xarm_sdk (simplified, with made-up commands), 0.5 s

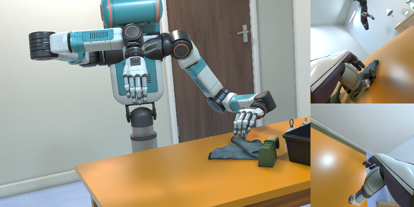R 519 26 244, 0 0 -100, 100 0 0, 93, tips 15 -10 122, 21 103 119, 4 105 123, -13 105 119, -28 101 98. L 392 362 45, 51 -39 -77, -60 47 -64, 35, tips 15 -23 122, 21 -73 123, 4 -73 123, -12 -73 120, -28 -76 107. Camera 1951 51 507, -98 1 -20, 3 99 -10
right.set_servo_cartesian([519.3, 25.7, 244.2, -180.0, 0.0, 89.9])
right.set_gripper_position(850)
right.move_thumb(14.8, -9.7, 122.0)
right.move_index(21.3, 103.4, 119.1)
right.move_middle(3.9, 105.1, 122.9)
right.move_ring(-12.6, 105.4, 119.5)
right.move_little(-28.4, 101.5, 98.4)
left.set_servo_cartesian([392.3, 361.6, 45.1, -139.9, 0.1, -127.9])
left.set_gripper_position(323)
left.move_thumb(15.3, -22.6, 122.4)
left.move_index(21.2, -73.0, 122.8)
left.move_middle(4.1, -73.0, 122.9)
left.move_ring(-12.4, -73.4, 119.7)
left.move_little(-27.6, -75.7, 107.4)

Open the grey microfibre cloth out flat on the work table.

right.set_servo_cartesian([519.0, 26.9, 244.1, -179.9, 0.0, 89.9])
left.set_servo_cartesian([401.9, 353.0, 44.4, -139.9, 0.1, -130.6])
left.set_gripper_position(325)
left.move_thumb(15.4, -22.3, 122.5)
left.move_index(21.2, -73.3, 122.5)
left.move_middle(4.1, -73.5, 122.5)
left.move_ring(-12.5, -73.3, 119.7)
left.move_little(-27.5, -76.5, 107.7)
